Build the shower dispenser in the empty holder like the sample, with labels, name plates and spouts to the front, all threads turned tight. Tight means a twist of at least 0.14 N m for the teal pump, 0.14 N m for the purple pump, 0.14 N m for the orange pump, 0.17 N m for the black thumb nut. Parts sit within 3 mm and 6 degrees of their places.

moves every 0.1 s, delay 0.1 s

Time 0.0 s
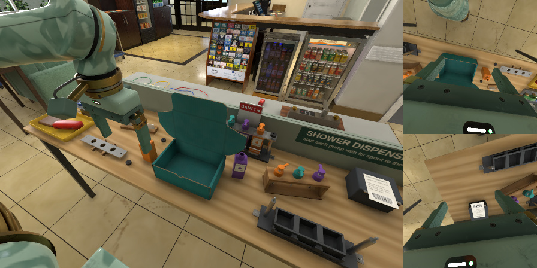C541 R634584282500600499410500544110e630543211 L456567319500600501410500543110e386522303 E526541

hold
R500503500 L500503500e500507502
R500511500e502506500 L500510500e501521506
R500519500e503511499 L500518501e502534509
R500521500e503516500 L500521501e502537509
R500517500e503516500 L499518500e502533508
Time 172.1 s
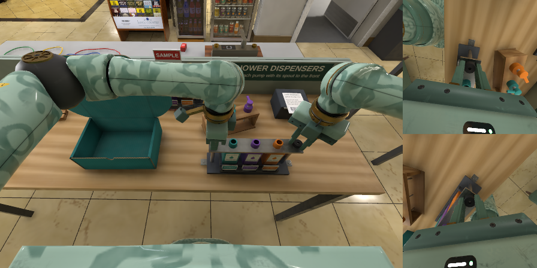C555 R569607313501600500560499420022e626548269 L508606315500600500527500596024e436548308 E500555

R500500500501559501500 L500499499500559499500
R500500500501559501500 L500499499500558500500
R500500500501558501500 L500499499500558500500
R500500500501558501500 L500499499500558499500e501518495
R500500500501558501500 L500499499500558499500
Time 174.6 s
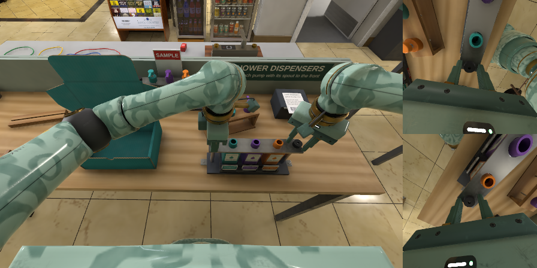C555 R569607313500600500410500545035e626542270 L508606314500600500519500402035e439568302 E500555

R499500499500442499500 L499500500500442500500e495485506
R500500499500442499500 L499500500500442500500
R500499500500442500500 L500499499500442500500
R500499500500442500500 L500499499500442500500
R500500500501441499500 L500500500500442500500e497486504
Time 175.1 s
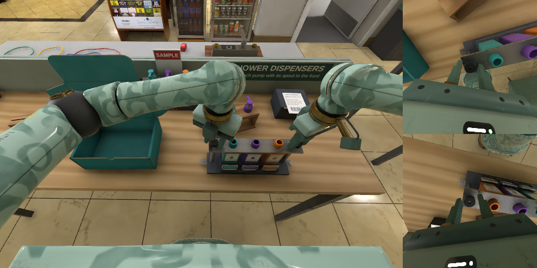C555 R569607313500600500419500442035e626545269 L508606315500600500596500471035e436559305 E500555

R500500499501441499500 L500500500500442500500
R500499499500442499500 L500499500500442500500
R500499499500442499500 L500499500500442500500
R500500500500442499500 L500499499500442500500e499486503
R500500500500442499500 L499499499500442500500
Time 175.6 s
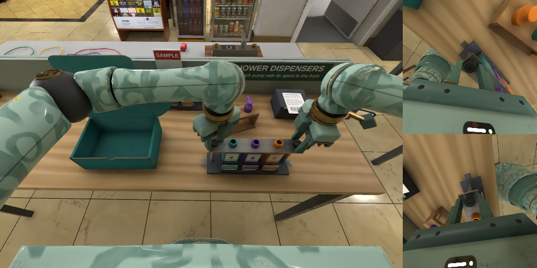C555 R569607313500600500513500401035e626548269 L508606315500600501571500571035e436551307 E500555

R500499500500442500500 L500499500500442500500
R500500499500442500500 L500500500499442500500
R500500499501442499500e500502499 L500500499499442500500
R500499500501442499500 L499500499500442500500
R500499500500442500500 L499499500500442500500
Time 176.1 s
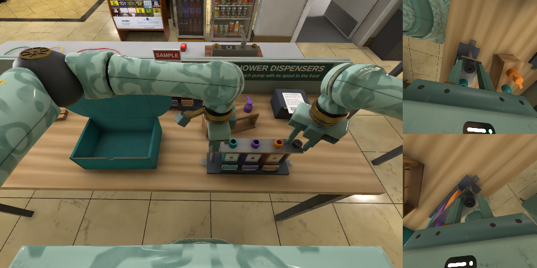C555 R569607313500600500594500465035e626550269 L508607315500600500471500596035e436542308 E500555

R500500499500445500500 L500499500500445500500e502487501
R500500499500465500500 L500499500500465500500
R500499500500487500465 L500500499500488500465
hold
hold
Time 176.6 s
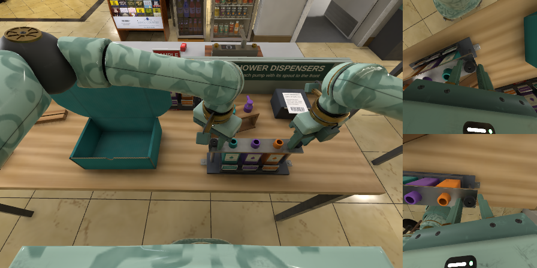C555 R569607313500600500596501528025e626551268 L508606315500600500420500560023e437538308 E500555

hold
R500500499500504499500 L499500499500504500500
R500500500500523500500 L499500499500522500500
R500500500500543500500 L499500500500542500500
R500500499500552500500 L500500500500552500500
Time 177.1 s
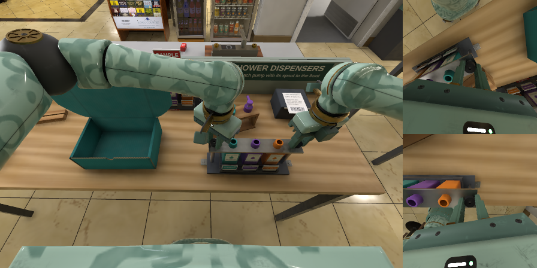C555 R569607313500600500600500505024e626550269 L508606315500600501435500576023e436540308 E500555

R500500499500554500500 L500500500500554500500
R500500499500554501500 L500500499500554500500
R500500500500554501500 L500500499500554500500
R499500500500554501500 L500500499500554500500e499519497
R499500500500554501500 L500500499500554500500
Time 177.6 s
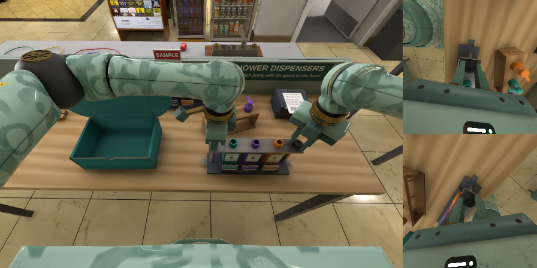C555 R569607313500600500558500419024e626548269 L508606315500600500529500596023e436549308 E500555

R499500500500554501500 L500500499500554500500
R499500500500554501500 L500500499500554500500
R499500500500554501500 L500500499500554500500
R499500500501554501500 L500499499500555499500e501517496
R499500500501554501500 L500499499500555499500
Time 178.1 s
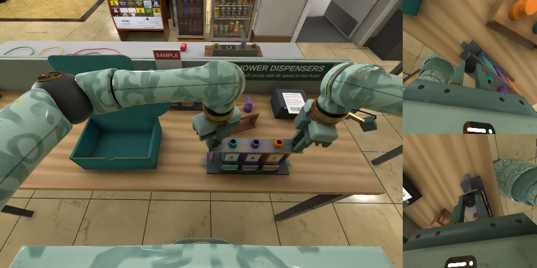C555 R569607313500600500463500407024e626546269 L508606315500600500596500527023e436557306 E500555

R499500500500554501500 L500499499500554500500
R499500500500554501500 L500499499500554500500e503516494
R499500500500554501500 L500499499500554500500
R500500500500554501500 L500499499500555500500
R500500499500553500500 L500499499500554500500
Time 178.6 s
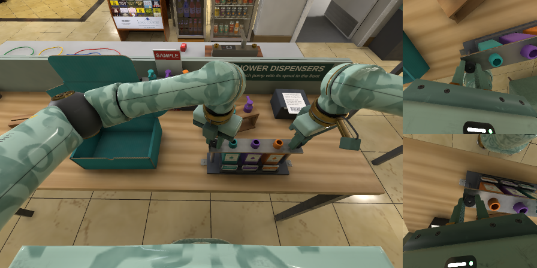C555 R569608313500600500402500481023e626544270 L508607315500600500575500434023e437565303 E500555

R500500499500545500500 L500500499500546500500e503515494
R499500499500536501500 L500500499500537500500
R499500500500532501500 L500500499500533500500
R499500499500532501500 L500500499500531500500
R499500499500532501500e500494501 L500500499500530500500
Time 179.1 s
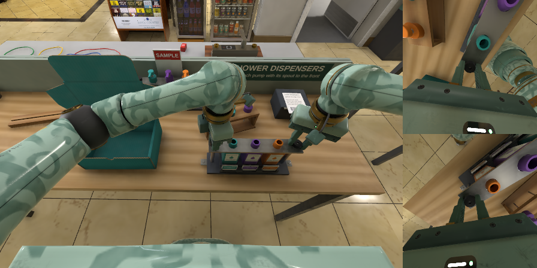C555 R569608313500600500414500551025e626542270 L508606315500600501510501400023e439570301 E500555

R499500500500529501500 L500500499500529500500
R500499500500518500500 L500500499499519500500
L500500499499508500500
L500500499500502500500
hold
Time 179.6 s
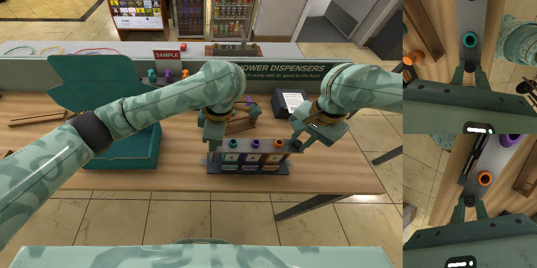C555 R569607313500600500435500576022e626540270 L508606315500600500478500403024e440572300 E500555

hold
R499499500500501500514 L500500499500500500512
hold
hold
hold
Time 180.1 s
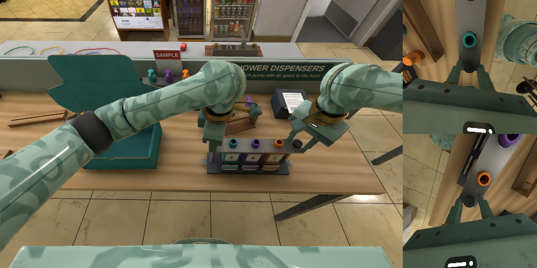C555 R569607313500600500436500577036e626540270 L508606314500600500478500403036e440572300 E500555

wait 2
R500488499 L500487500
R499478500500499500516 L498475500500499500500
R495477508500492500500 L487472500500490500500e486476510
R489483519500483500500 L474475501500479500500
R481492532500471500500 L459477503500466500500
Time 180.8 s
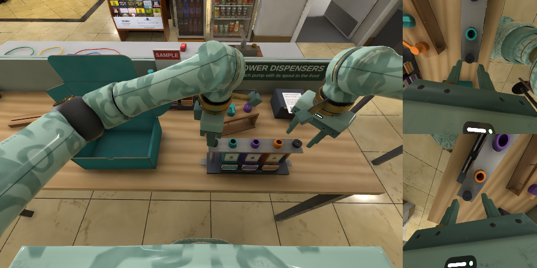C555 R567599317500600500427500568052e624537274 L503596315500600500492500400036e434562304 E500555

R474499542500461500500 L448479503500456500500
R471502548500456499500 L442479503500451500500
R470503551501454499500 L441478503499449500500e442467488
R469503551501453500500 L440477503499449500500e444469482
R470503549501454500500 L441478503499450500500
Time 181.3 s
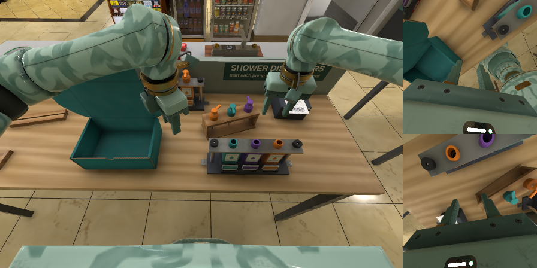C555 R552600343500600499400500495052e605542293 L473584317500600501572500430036e404545300 E500555

R473503544501459500500 L446480503499454500500
R478502538501466500500 L454483503499460501500
R484503528502474500500 L465487502500469501500
R490502519502482499500 L477491501500479501500
R495501510501491499500 L488495500500490501500
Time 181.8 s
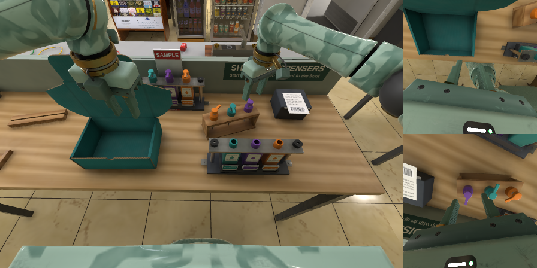C555 R541601360500600499419500442052e585546303 L452576318500600501599500488036e386534289 E500555

R499500503501497500500 L496498500500497500500
hold
hold
hold
hold
hold
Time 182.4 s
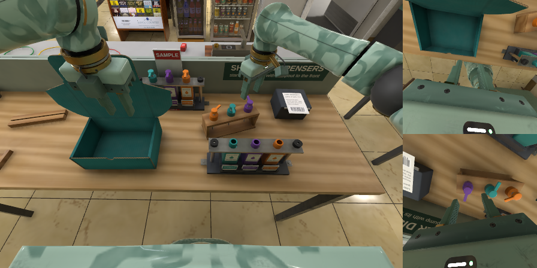C555 R541601361500600500420500440052e585547303 L451576318500600501600500491036e385534288 E500555

hold
R504511497
R508523495
R507531496
R502533498
R500528499
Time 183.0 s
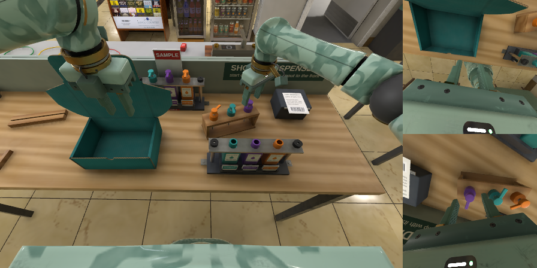C555 R543611360500600500420500440052e586553302 L451576318500600501600500491036e385534288 E500555

R499519500
R500510500
hold
hold
hold
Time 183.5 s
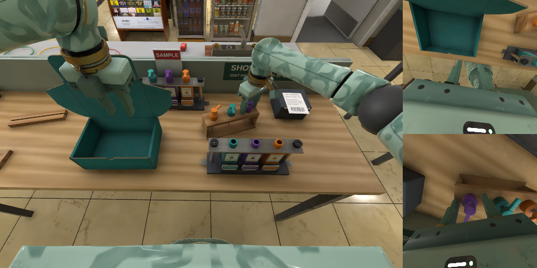C555 R543619360500600500420500440052e585556301 L451576318500600501600500491036e385534288 E500555

R500499500500500500460
R500499500500500500460
R500499499500500500460
R500499499500500500490
R500499500500500500490
R500499500500500500490
hold
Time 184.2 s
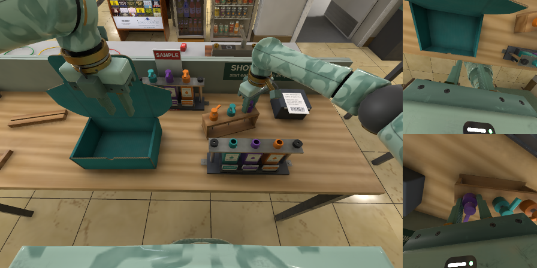C555 R543619360500600500420500440031e585556301 L451576318500600501600500491036e385534288 E500555

R500500499
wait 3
R500487500
R500475499
R500468499
R500466499
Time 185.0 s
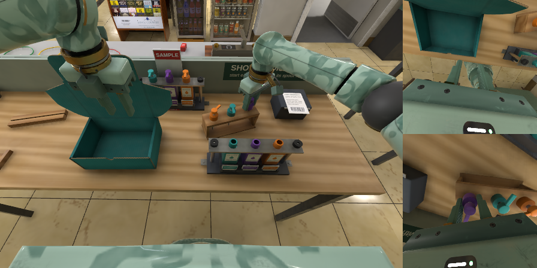C555 R543612360500600500420500440031e586552302 L451576318500600501600500491036e385534288 E500555

R500464500
R500465499
R500468499
R500472499500499500500
R500479498500497500500
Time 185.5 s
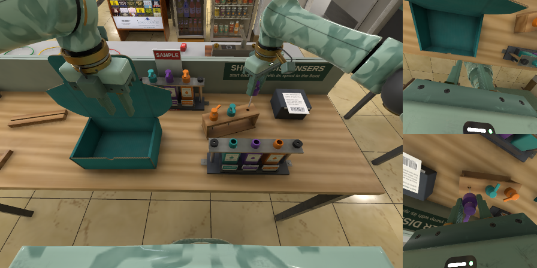C555 R543594360500600500420500439031e588542303 L451576318500600501600500491036e385534288 E500555

R500485495500492500500
R499488488500479500500
R498488482500467500500
R498491477500458499500
R498493474500453499500
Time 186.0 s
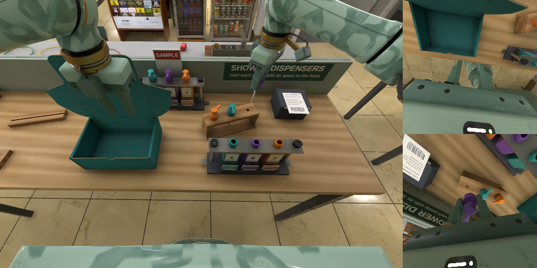C555 R542587354500600500448500414031e592541301 L451576318500600501600500491036e385534288 E500555

R498495473500452499500
R498495474500452500500
R497495474500452500500e508511494
R497496473499452499500e507512494
R497496473499451499500
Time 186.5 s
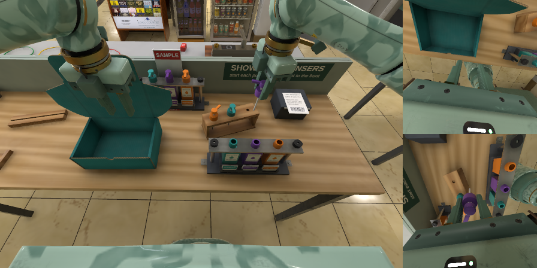C555 R541584340499600501535501406031e598546297 L451576318500600501600500491036e385534288 E500555

R498496474500451500500
R498495474500452500500
R498495473500452499500e506501496
R497495473499452499500e507495497
R497495474499451499500e507492497
